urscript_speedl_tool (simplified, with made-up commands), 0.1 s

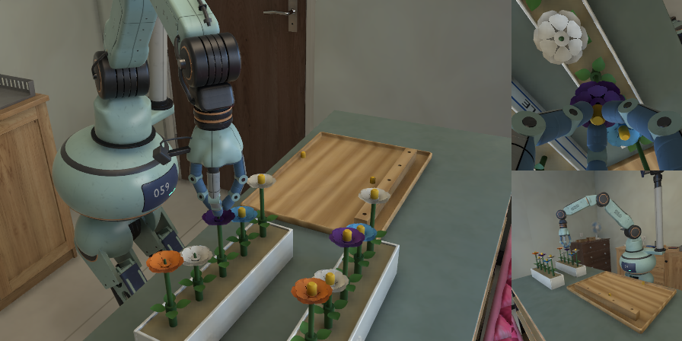R -79 481 797, -2 100 1, 4 -1 100, 10, tips 0 -13 147, 12 7 146, -11 7 147. Base. Camera 699, -2 46 89, 100 3 0

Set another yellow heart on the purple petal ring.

speedl(in_tool([0.000, 0.000, 0.042, 0.00, 0.00, 0.00]), a=5)
rq_move(255)
set_thumb([0.000, 0.000, 0.000])
set_index([0.000, 0.000, 0.000])
set_middle([0.000, 0.000, 0.000])
set_base([0.000, 0.000, 0.00])
